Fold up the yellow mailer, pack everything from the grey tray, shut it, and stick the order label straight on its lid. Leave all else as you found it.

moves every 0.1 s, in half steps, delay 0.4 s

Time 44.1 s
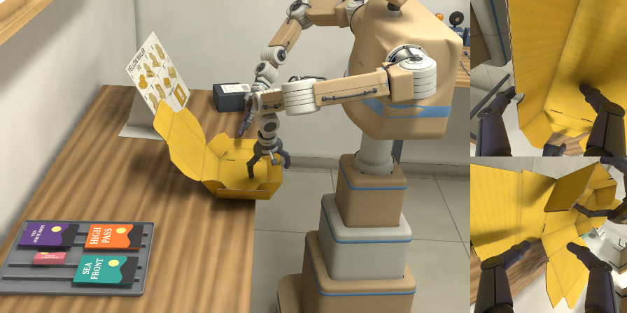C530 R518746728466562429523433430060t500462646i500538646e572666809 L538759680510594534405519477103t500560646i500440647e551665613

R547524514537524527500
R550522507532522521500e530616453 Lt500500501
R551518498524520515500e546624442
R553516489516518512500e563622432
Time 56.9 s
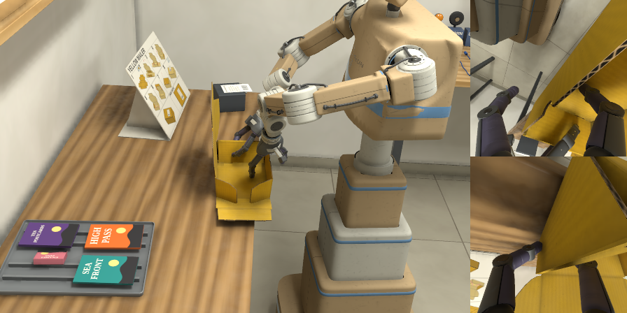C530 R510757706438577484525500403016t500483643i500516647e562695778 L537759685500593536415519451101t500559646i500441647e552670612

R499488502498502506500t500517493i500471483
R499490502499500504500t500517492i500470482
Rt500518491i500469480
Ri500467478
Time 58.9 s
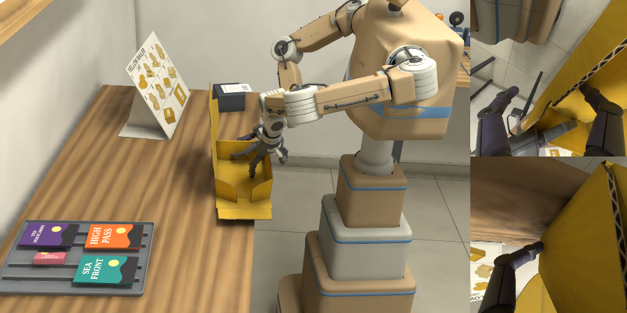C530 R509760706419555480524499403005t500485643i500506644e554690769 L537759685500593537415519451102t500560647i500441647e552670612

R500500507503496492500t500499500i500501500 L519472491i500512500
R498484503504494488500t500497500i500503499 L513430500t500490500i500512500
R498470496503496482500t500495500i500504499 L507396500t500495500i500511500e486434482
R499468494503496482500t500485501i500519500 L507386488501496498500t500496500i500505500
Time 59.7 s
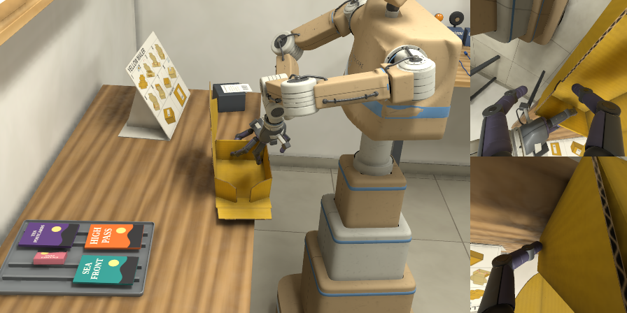C530 R509757707427565481525500403013t500480644i500510645e556688777 L539744684502593537416522450072t500547646i500458647e550662609

R502456497508496479500e502534437 L510510430507484500500t500491499i500512498
R509454492508490479500e454478438 L508512439504486501500t500498500i500496501
R510450487508488479500e409404455 L507512443504486501500
R509450492509488477500e408370469 L509512444506486499500i500493501
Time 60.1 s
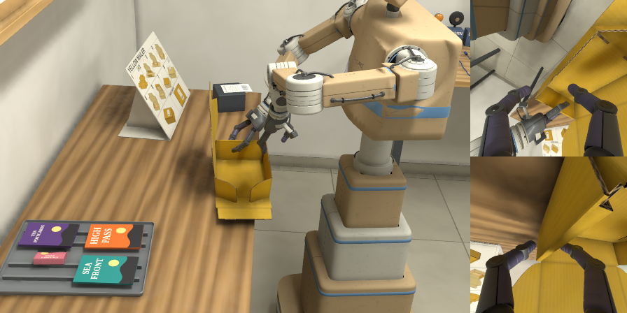C530 R509750706436575481528500404040t500471646i500527647e562693780 L541732672499591541422524443059t500541646i500465646e551654595

R506460472513480475500e428382457 L511518428507482500500
R505474429517464473500e445402427 L513524405509478502500
R502494407516456475500e461420404 L516528387510474503500
R497518406513458480500e478444402 L516530380510472503500
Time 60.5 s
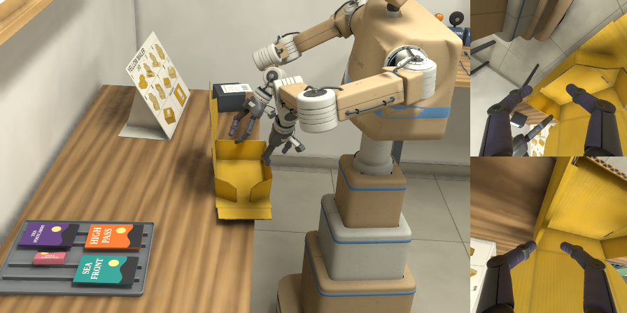C530 R510739704451585481536500407039t500471646i500527647e550682770 L542736658493589545429527435058t500538646i500463647e559659576

R497546433507470488500e496486425 L515536399510466510500
R498566469502484494500 L511548421508460523500
R502574494 L509554444503456532500
R502572504 L507556460500452537500
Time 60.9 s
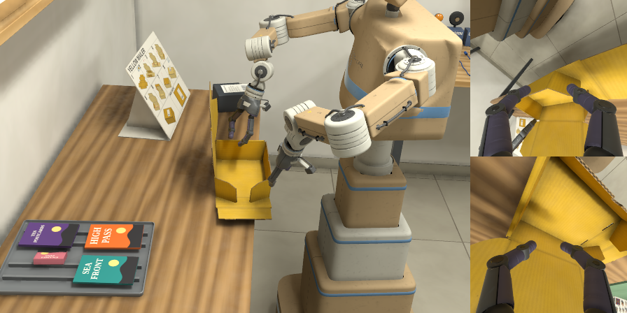C530 R511738689470593480558501418039t500471646i500527647e542667757 L544741638485586548440531426060t500539646i500462647e573662559

R502558504 L506550472498456536500
R502544501 L505542476497464530500
R502536501 L503528485497476520500
R502530504 L502510494
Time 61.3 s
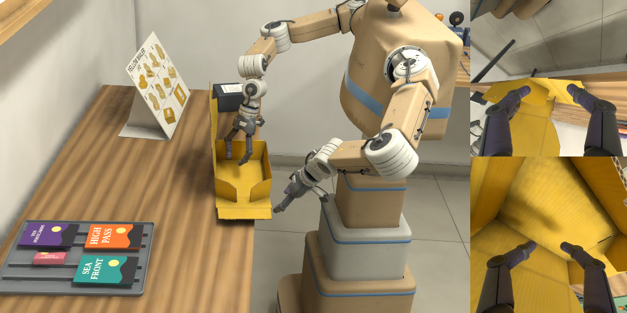C530 R511752683477595480566500425039t500471646i500527647e542669746 L545751622457579544459526413060t500539646i500462647e595668546

R502522504 L502500504
R504518505
Rt500500501i500501501
Rt500501500i500498500 L498498503
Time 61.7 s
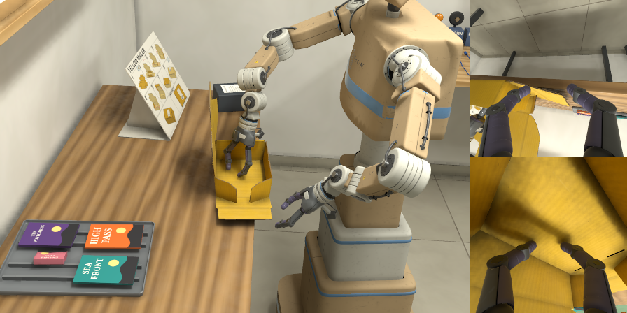C530 R510762682477595479566500425039t500471646i500527646e545675744 L545759616436570530476519405060t500539646i500462647e604680548

Rt500505499i500492499
Rt500509498i500486497
R504516505t500510498i500484497
R505516504501498498500 L499496504
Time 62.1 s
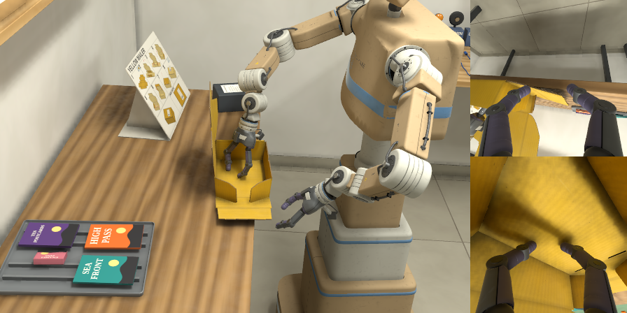C530 R510762682476595479566500425039t500472645i500527645e545676744 L545759616435570530476519405060t500539646i500462647e604681548

Rt500506500i500496500 L501496506
R511512498t500495503i500514504
Rt500493504
Rt500493504i500515504
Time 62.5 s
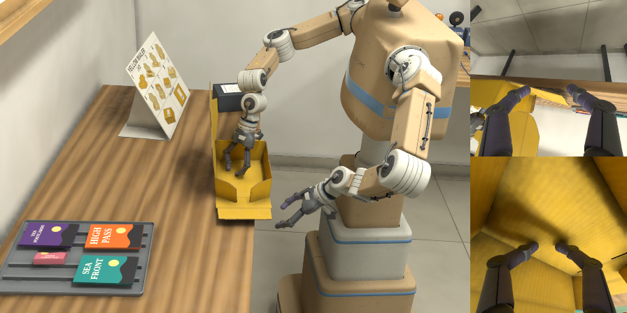C530 R509763683475595480566501425023t500476643i500516643e545676744 L545759617435570530476519405060t500539646i500462647e604681548

Rt500494503i500514503 L500500503499496502500
R505516504t500494503i500514503 L499518512492486507500e490544527
R504518505i500514503 L500538517486476512500
Rt500493503i500514503 L503554522481468516500
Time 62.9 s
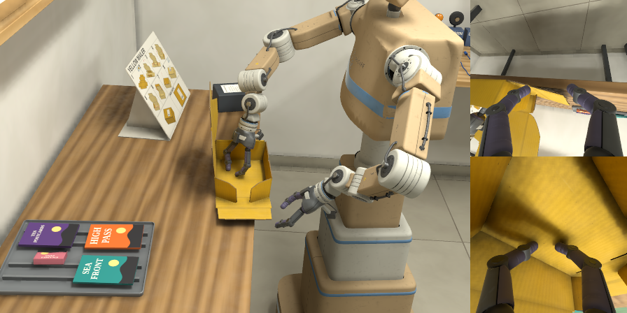C530 R510762683475595481566502425028t500474645i500519644e545676744 L545759617435570530476519405060t500539646i500462647e604681548

Ri500514503 L505558524478466516500
Rt500491502i500515503 L493542522482472511500
Rt500490502 L473524523488480509500
Ri500515503 L457510521494490505500
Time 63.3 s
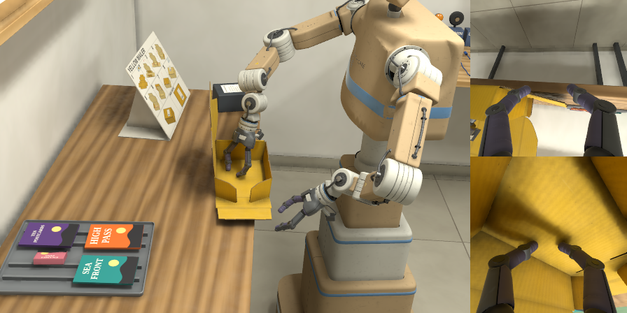C530 R510762683475595480566502425033t500475645i500524645e545676744 L544765619428567518486512402060t500539646i500462647e603690554

Rt500490503 L454496518
Rt500489503i500516504 L467468511
L485444507e479490495
Rt500488503i500517504 L493432510501504498500e479484485
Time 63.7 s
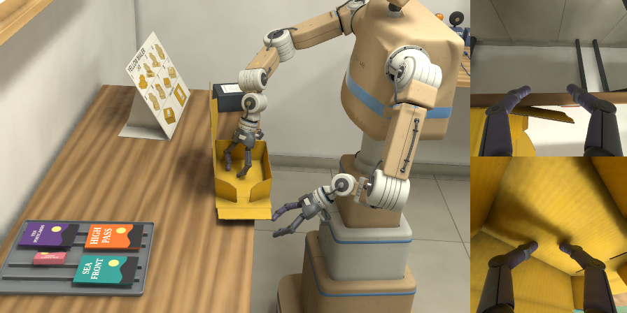C530 R510762683475595480566501425035t500474645i500525645e545676744 L541773623421562498503501400060t500539646i500462647e604709574

L491428516506510499500e482476474
L489440519509520494500
L486458519512530491500i500497500
Rt500495500i500512502 L490472517513532490500i500499500
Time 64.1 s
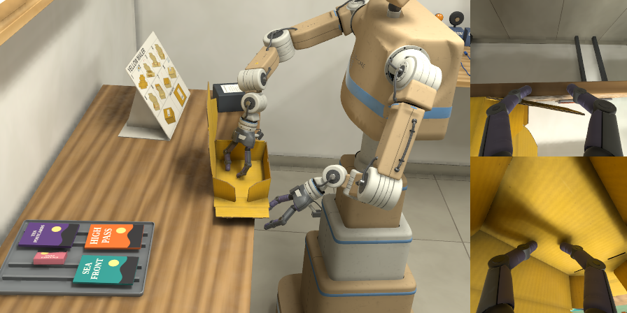C530 R509762682475595479566501425039t500472646i500527646e545676744 L535766625422562498503499400058t500539646i500464647e600709576

Rt500496500i500511502 L493478517514534488500
Rt500497500 L492482521512536487500
Rt500498501i500510503 L494486525512536484500
Rt500499501 L493490530513534482500
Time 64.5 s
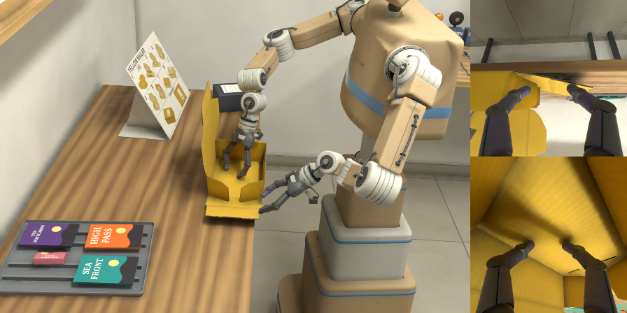C530 R509762682475595479566501425046t500468647i500530647e545676744 L532756629425565514487506401060t500539646i500462647e595699566

L489490532514530478500
Rt500500501i500509502 L475480521512522474500
Ri500508502 L460468510508510469500i500493501
Rt500501500 L455460507504502468500i500490501
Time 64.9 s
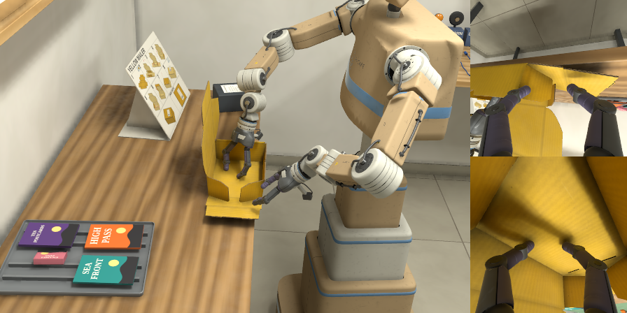C530 R509762682476595478566500425046t500468647i500531647e545676745 L529752635437569536464516408060t500539646i500462647e591686557

Rt500502500i500507502 L460460510500498470500i500490501e436454530
Rt500502500 L471458516494492481500i500497500
Rt500502500i500505502 L481456523490486490500i500501500
Rt500503500 L486454529488484496500
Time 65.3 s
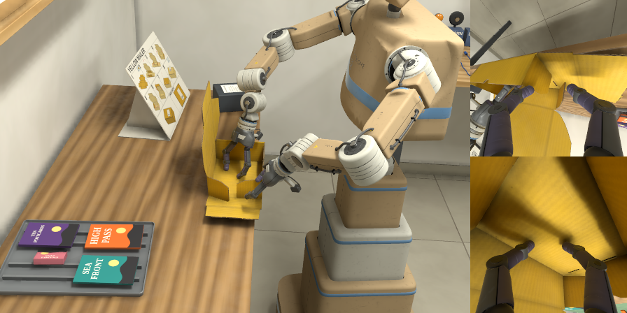C530 R509762682476595478566500425046t500468647i500531647e545676745 L523748638455575549457530415057t500539646i500466646e582678557

Ri500504502 L486460532486484499500
Rt500504500i500503502 L486480532485484507500
L486500532482486514500
Rt500505499i500502502 L489512529483486517500
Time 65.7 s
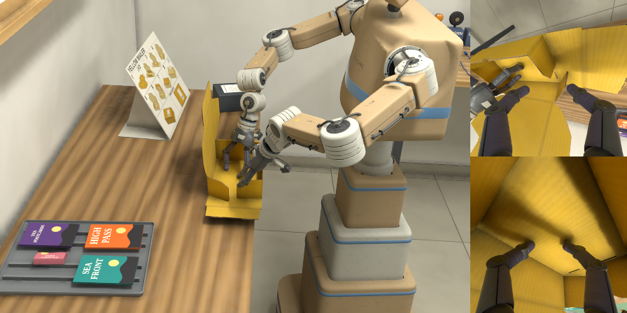C530 R509762682476595478566500425046t500469647i500531647e545676745 L517739642462582542467531411062t500539646i500460647e571670564

Ri500501502 L487516528483486517500
Rt500506499 L489520524483486517500
Ri500501502 L489522522483486517500
Ri500500502 L488526516485488517500
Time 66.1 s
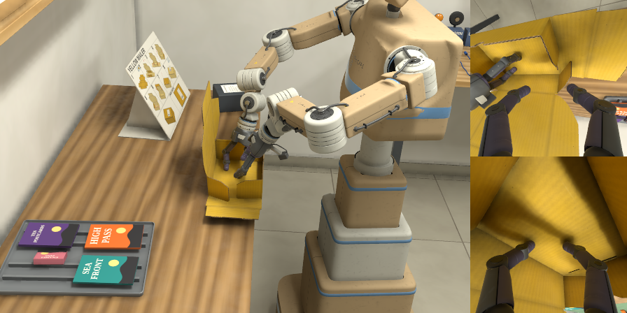C530 R509762682476595478566500425046t500469647i500531647e545676745 L514737648452583529476519405061t500539646i500461647e562668574

L486534512488490513500
R511520508t500505500i500499502 L489540504e500514527
L494540501498496503500
Ri500498502 L498524499
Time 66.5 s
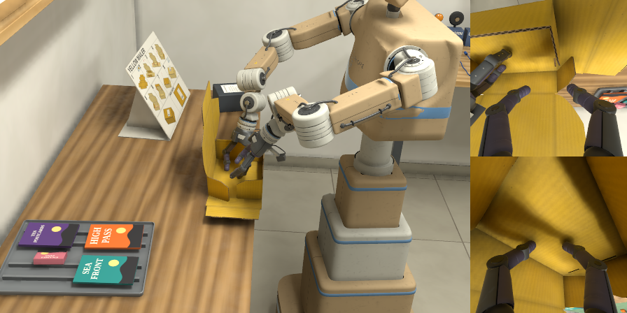C530 R509762682476595478566499425043t500471646i500531647e545676745 L510741652440579513484505401061t500539646i500461647e557671587

Ri500498501 L501508498500500500500
Rt500505499i500498501
Ri500497501
hold
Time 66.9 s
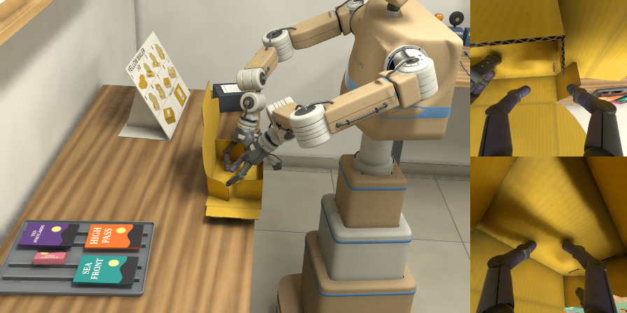C530 R509762682476595478566499425042t500471646i500530647e545676745 L508750653436576507489500401061t500539646i500461647e556676594

Ri500497501
Ri500497501
Rt500503500
Ri500496501 L504498501
Rt500502500
L502498501
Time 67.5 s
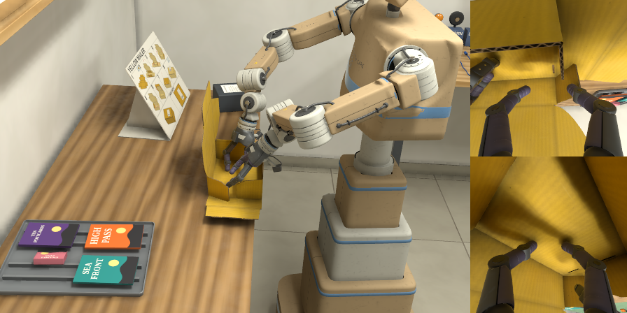C530 R509762682476595478566499425040t500473646i500529647e545676745 L508750652436577507488500401061t500539646i500461647e556676594

Ri500496500
L500482503
Ri500495500 L502458501
Rt500501499 L502438501
Rt500501500 L503428502
L523436492499504494500e486454499
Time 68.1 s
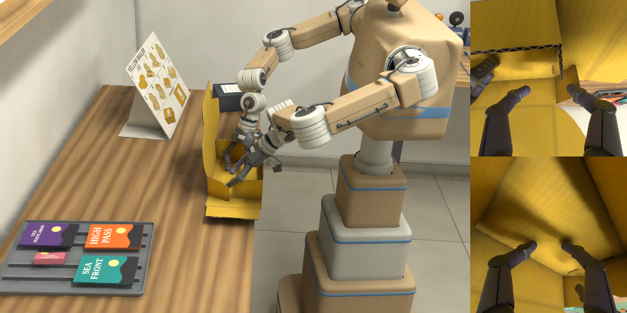C530 R509762682476595478566499425040t500472646i500529647e545676745 L508750652436577507488500401061t500539646i500461647e557676593

L556456472497508488500e485434479
L586476451496512482500e495420464
L603492442495514476500e503420452
Ri500494501 L610502439495516474500e511424448
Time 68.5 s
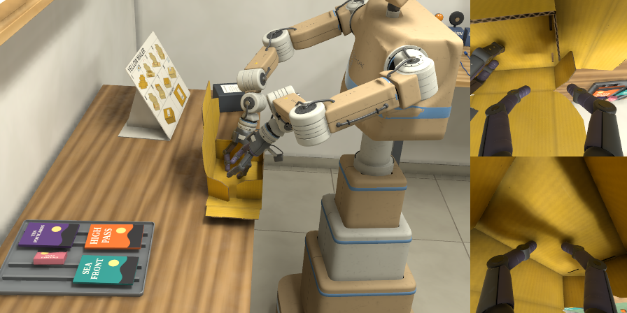C530 R510762682476595478566499425040t500472645i500529646e545676745 L508739652436576508488500401061t500539646i500461647e555672593

L610504439495516474500e520446445
Rt500501501 L602504446495514474500e522458449
L584502457497510478500e523472455
L555500473498508486500
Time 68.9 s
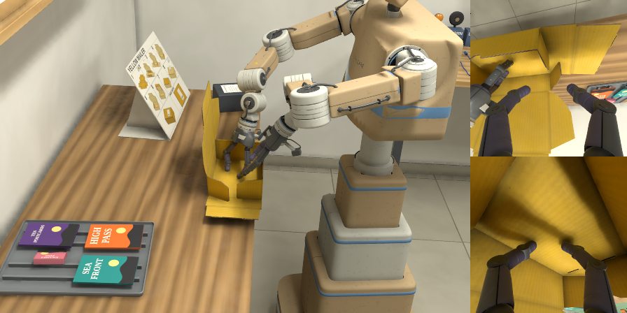C530 R509762682476595478566499425040t500472646i500529646e545676745 L524733643446583512479501402061t500539646i500461647e554657586

Rt500501500 L528502489
Ri500495500 L508500499498500496500
hold
hold
